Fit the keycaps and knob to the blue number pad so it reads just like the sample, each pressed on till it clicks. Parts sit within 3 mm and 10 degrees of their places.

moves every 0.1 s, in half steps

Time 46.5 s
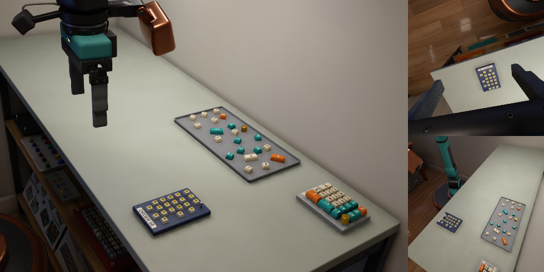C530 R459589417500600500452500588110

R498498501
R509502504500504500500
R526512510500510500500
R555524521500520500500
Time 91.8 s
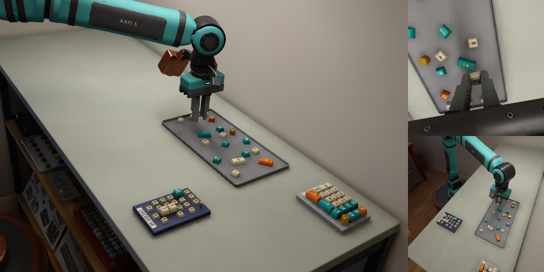C530 R507649523500600500415500448017

R459492343500578500500
R459494341500580500500
R459498341498580500500
R459496341498580500500
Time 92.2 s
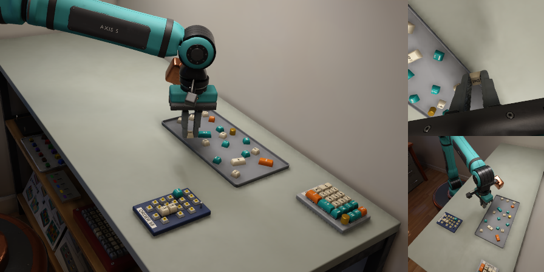C530 R502648499500600501401500488017

R459498341498580500500
R459498341498580500500
R459498341498580500500
R459498341498578500500
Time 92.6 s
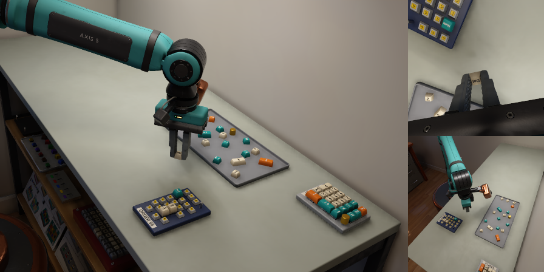C530 R496648473500600501405500531017

R459500343498578500500
R461502351498574500500
R466504365498568500500
R471506388498556500500
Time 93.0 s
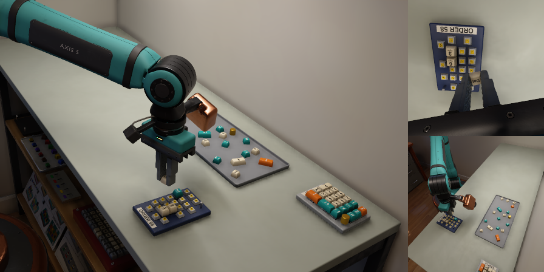C530 R490649450501600501426500567017

R476510410498544501500
R482512436500532502500
R488514456500522500500
R493510476
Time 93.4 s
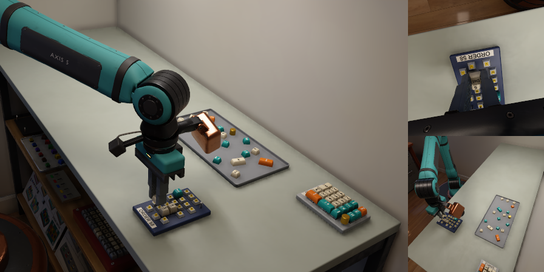C530 R487651437500600500442500581017

R494504488
hold
hold
hold
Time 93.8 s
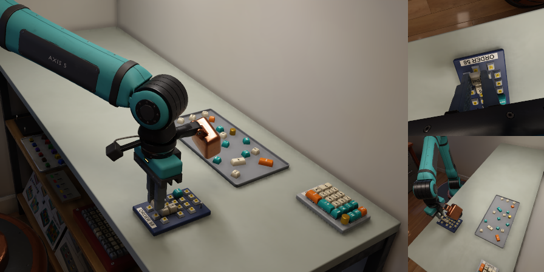C530 R487652436500600500444500583017

R498508500
R498516500
R498524500
R498524500
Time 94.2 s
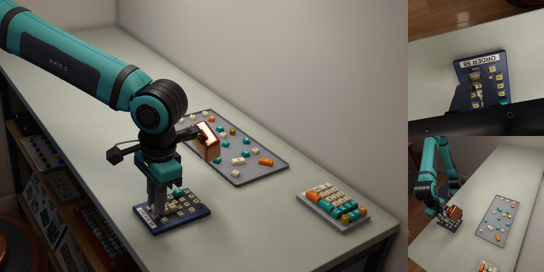C530 R487655436500600500443500583017

R498518501
R498512501
hold
hold
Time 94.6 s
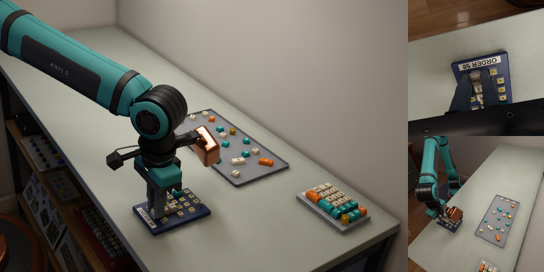C530 R487657436500600500443500582017

hold
hold
R498498500500500500510
R498498500500500500505
hold
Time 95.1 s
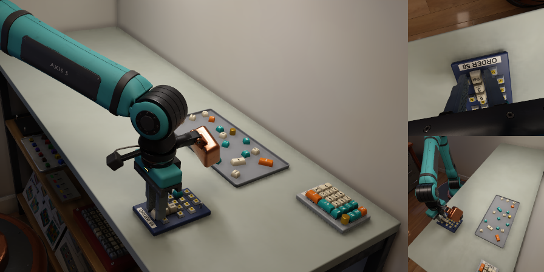C530 R487657436500600500443500582023

hold
R498490501
R498480501
R498476501
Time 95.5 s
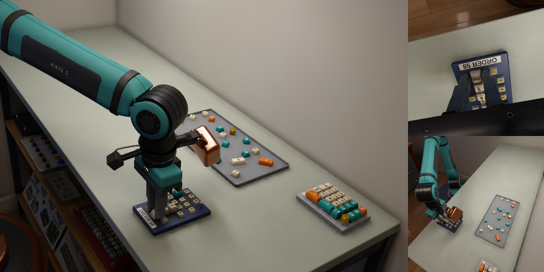C530 R487656436500600500443500582022

R498480501
hold
hold
hold
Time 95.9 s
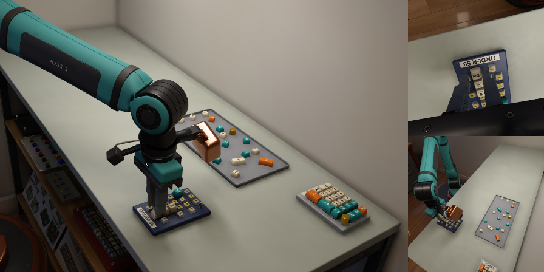C530 R487654436500600500443500582022

R498496501500500500478
hold
hold
R498498500
R498504500
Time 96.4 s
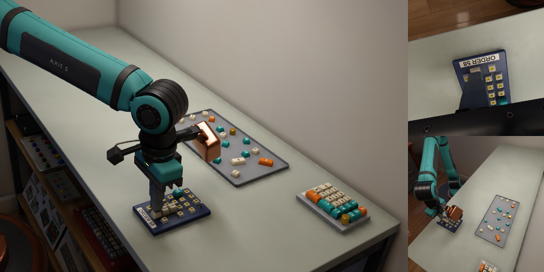C530 R487654436500600500443500582000

R498516500
R496526501
R496534501
R498530501
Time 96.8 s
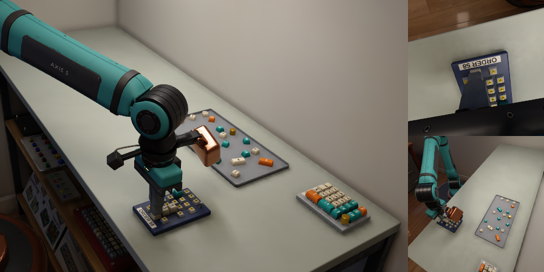C530 R487657436500600500443500582000

hold
R498524501500500502500
hold
hold
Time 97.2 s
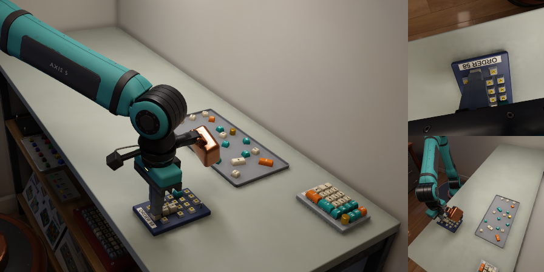C530 R487657436501600500443501582000

hold
R498496501
R499470504
R510458517500502500500
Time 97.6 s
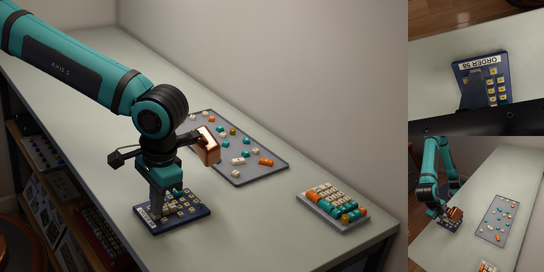C530 R487657436500600500443500582000

R525450535500504500500
R545458562500506500500
R564468585500510500526
R584478608500512500500
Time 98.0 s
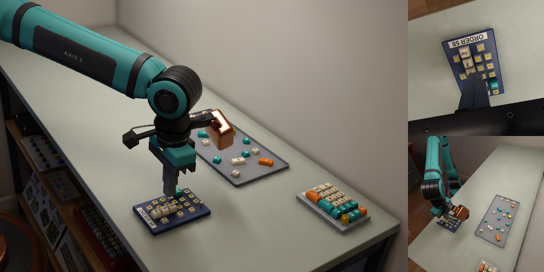C530 R495650445500600500447500585010

R596484625500514498500
R604490635500514498500
R606494638500514498500
R607498638500516498500
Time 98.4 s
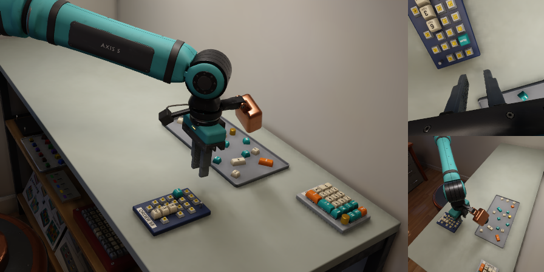C530 R511648466500600499453501588026

R606502638502516500500
R599508630502514500500
R589514619502512500500
R575520600500510498500
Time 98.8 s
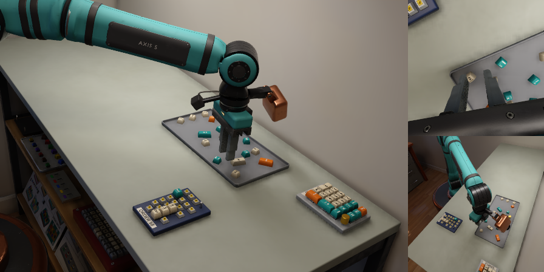C530 R526650486499600500460500592026

R559526580500510498500
R542532557
R528536537
R515526522
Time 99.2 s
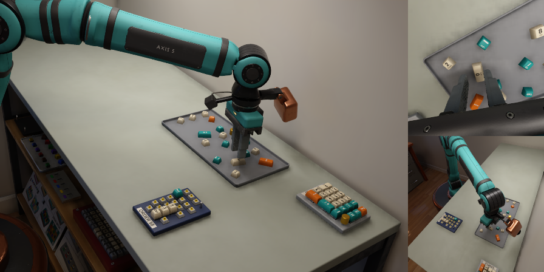C530 R534655495500600500464500593026

R506514512
hold
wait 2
R498508500500502500500
R498518500
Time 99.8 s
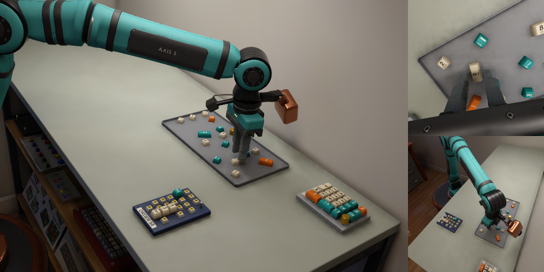C530 R534657496500600500464500593026

R498526500
R498528501
R496520501
R498512501
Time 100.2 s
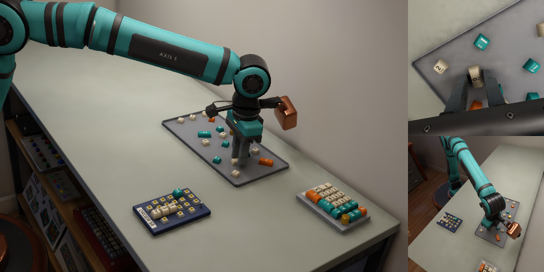C530 R534662496500600500464500593026

hold
R498500500500500498474
hold
hold
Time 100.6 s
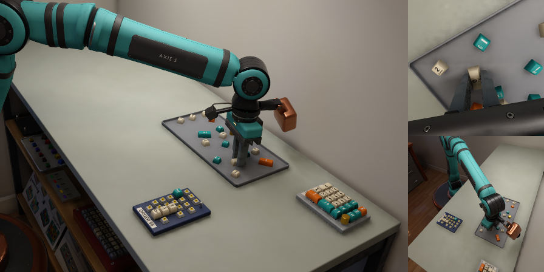C530 R534662496500600500464500593017

hold
R498494501
R498482501
R496466499500498500500
R483446486500486500500
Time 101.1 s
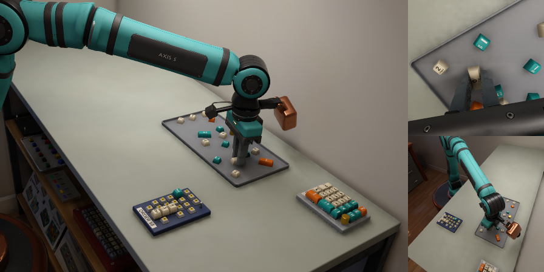C530 R534661496500600500464500593017

R468436470500470500500
R443436446500448500500
R425446425500428500500
R403458404500408500500
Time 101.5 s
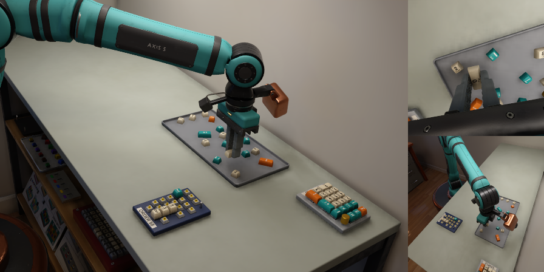C530 R528652489501600500444500583017

R390470390500394502500
R382482382498386501500
R378490379498382501500
R379496377498380500500
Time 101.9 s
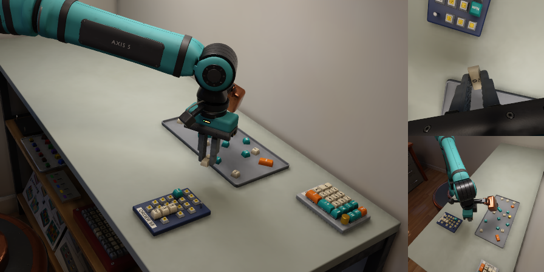C530 R513648473501600500411500545017

R378500379500382502500
R387502385500388502500
R395506395498400501500
R414508412498416501500
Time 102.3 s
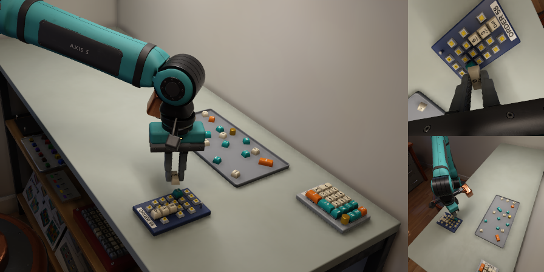C530 R493649453501600501403501476017

R428510430498432501500
R448512449498450501500
R465514467500466502500
R480510481500482500500
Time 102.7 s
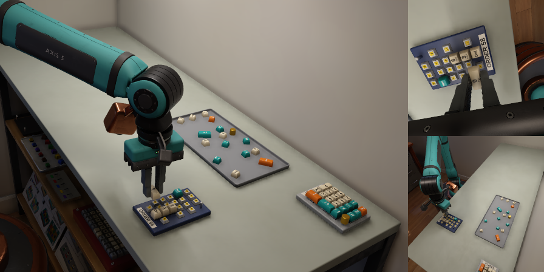C530 R484651443500600500415500447017

hold
R495500497
hold
hold
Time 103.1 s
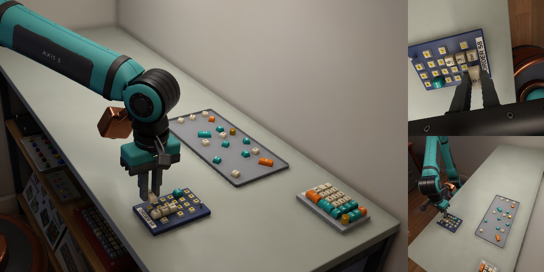C530 R483652442500600500417500444017

hold
R498508501
R498518501
R498524501
R498524501
